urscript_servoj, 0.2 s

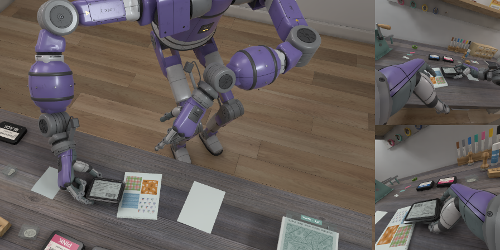R joints 35 106 -55 87 -111 -30 -81, 460 -571 13, 57 54 -61, 69 -72 0, 35, tips 15 12 124, 15 79 125, 6 45 63, -10 43 55. L joints 117 -8 -87 84 -120 41 -96, 425 -349 113, -38 -60 -71, -85 53 0, 59, tips 15 4 124, 15 -97 125, 6 -44 74, -10 -40 66. Torso joints 267. Camera 975 -540 878, -56 28 -78, 44 90 0
servoj([0.6033, 1.8517, -0.9599, 1.5139, -1.9288, -0.5252, -1.4181]) # right
rq_move(163) # right
set_thumb([0.015, 0.012, 0.124]) # right
set_index([0.015, 0.079, 0.125]) # right
set_middle([0.006, 0.045, 0.063]) # right
set_ring([-0.010, 0.043, 0.055]) # right
servoj([2.0388, -0.1401, -1.5114, 1.4680, -2.1003, 0.7171, -1.6723]) # left
rq_move(98) # left
set_thumb([0.015, 0.004, 0.124]) # left
set_index([0.015, -0.097, 0.125]) # left
set_middle([0.006, -0.044, 0.074]) # left
set_ring([-0.010, -0.040, 0.066]) # left
set_torso([0.267])

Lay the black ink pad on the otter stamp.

rq_move(141) # right
set_thumb([0.015, 0.007, 0.124]) # right
set_index([0.015, 0.086, 0.125]) # right
set_middle([0.006, 0.043, 0.069]) # right
set_ring([-0.010, 0.042, 0.061]) # right
rq_move(99) # left
set_thumb([0.015, 0.003, 0.124]) # left
set_ring([-0.010, -0.040, 0.065]) # left
